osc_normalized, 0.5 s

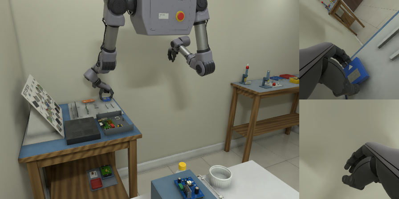R 440 -316 292, 34 -14 -93, 94 10 33, 14, tips 15 32 124, 22 62 125, 5 62 126, -11 41 66, -27 38 59. L 506 203 21, 21 -1 -98, 1 100 -1, 50, tips 15 -13 124, 23 -78 125, 5 -78 125, -11 -40 64, -27 -38 57. Base. Camera -1020 515 566, 86 -38 -34, -40 -92 1

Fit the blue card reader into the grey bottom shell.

[0.000, 0.000, 0.000, 0.000, 0.000, 0.000, 0.69, 0.000, 0.000, 0.000, 0.000, 0.000, 0.000, 0.000, 0.000, 0.000, 0.000, 0.000, 0.000, 0.000, 0.000, 0.000, -0.001, -0.002, 0.080, 0.000, 0.000, 0.000, 0.26, -0.001, -0.010, 0.000, -0.001, 0.011, -0.005, 0.000, 0.016, -0.001, -0.001, -0.004, -0.031, 0.000, 0.000, -0.014, 0.000, 0.000, 0.000]
